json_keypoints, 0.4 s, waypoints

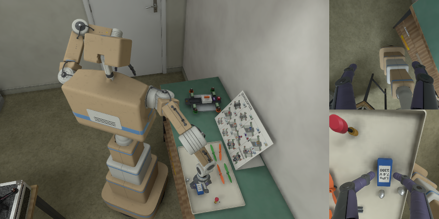R -157 -555 34, 0 0 -100, -49 87 0, 42, tips 0 -30 146, 0 29 146. L 383 144 279, 0 0 -100, 0 -100 0, 126, tips 0 75 146, 0 -74 147. Base. Camera -698 -550 1293, 62 23 -75, 33 -94 -1
{"right": {"points": [-157.1, -554.9, 153.7, -141.6, -582.0, 33.8, -171.6, -527.9, 33.6], "thumb": [0.0, -29.5, 145.8], "index": [0.0, 28.8, 146.1]}, "left": {"points": [382.8, 143.7, 399.4, 382.7, 70.8, 279.3, 382.7, 216.9, 279.5], "thumb": [0.0, 74.5, 146.0], "index": [0.0, -74.1, 146.5]}, "base": [0.0, 0.0, 0.000]}

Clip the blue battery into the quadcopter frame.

{"right": {"points": [-157.6, -554.5, 147.4, -144.9, -577.1, 27.4, -169.8, -532.0, 27.3], "thumb": [0.0, -23.4, 145.8], "index": [0.0, 24.8, 146.1]}, "left": {"points": [383.4, 143.6, 399.4, 383.4, 70.7, 279.3, 383.4, 216.8, 279.4]}}
